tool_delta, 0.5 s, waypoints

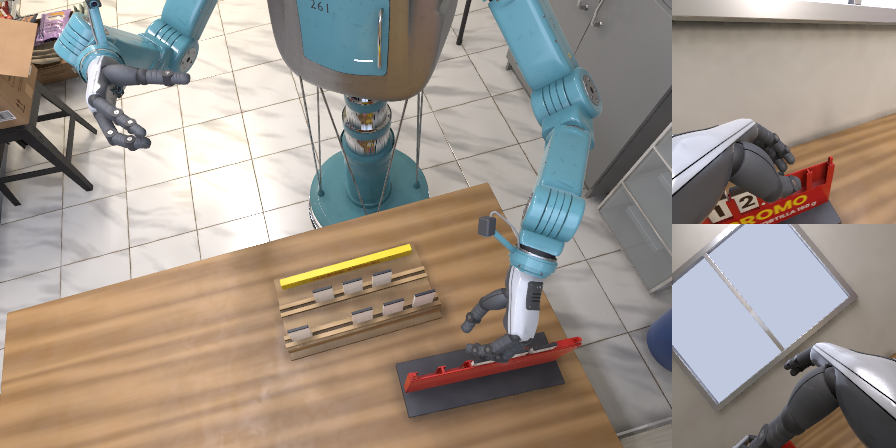R -272 454 428, 96 6 -29, -28 -14 -95, 96, tips 15 -12 123, 21 106 124, 4 106 125. L 158 727 174, -58 80 -17, -23 4 97, 17, tips 15 -31 125, 24 -63 125, 7 -63 126. Base. Camera 940, -7 88 46, 100 8 0

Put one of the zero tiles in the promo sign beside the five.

R500500500 L535620595499503494501t500500500i500500500m500500500 B500500500
